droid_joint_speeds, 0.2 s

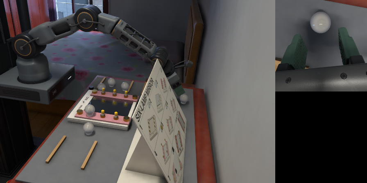R joints -2 57 63 22 28 145, 750 59 86, 53 20 -82, 35 -94 0, 54. Torso joints 440. Base. Camera 716 -966 599, -13 87 -47, 98 18 6

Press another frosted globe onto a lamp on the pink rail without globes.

[-0.05, 0.17, -0.19, -0.16, 0.02, 0.23, 0.42, 0.000, 0.000, 0.000, 0.00]
